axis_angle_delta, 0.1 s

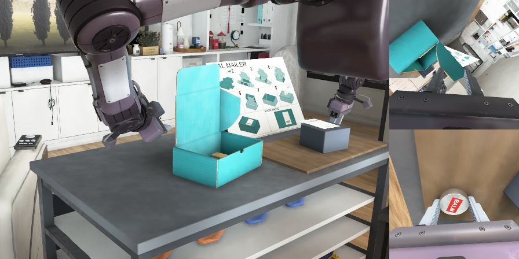R 496 -624 26, 25 6 -97, -20 98 1, 54. L 494 159 179, 47 -83 -29, 69 15 71, 40. Base. Camera -392 796 462, 74 -62 -27, -64 -77 2

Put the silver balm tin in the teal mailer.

right position: 0.0 -0.1 2.0; rotation: -0.61 -0.59 -0.53 0.1; gripper: 5.2
left position: 0.0 0.0 0.0; rotation: -0.98 -0.18 0.06 0.1
base: 0.0 0.0 0.0
